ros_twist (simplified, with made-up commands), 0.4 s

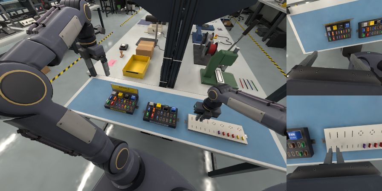R 467 -75 91, 0 0 -100, 27 -96 0, 12. L 299 456 338, 0 0 -100, 0 -100 0, 110. Base. Camera 39 41 650, 56 34 -76, 52 -85 0

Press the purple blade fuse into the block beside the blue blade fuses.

right_twist: {linear: {x: 0.036, y: -0.237, z: -0.026}, angular: {x: 0.01, y: 0.00, z: -0.02}}
right_gripper: {position: 0.012}
left_twist: {linear: {x: 0.000, y: -0.001, z: 0.000}, angular: {x: 0.00, y: 0.00, z: 0.00}}
left_gripper: {position: 0.110}
cmd_vel: {linear: {x: 0.000, y: 0.000}, angular: {z: 0.000}}
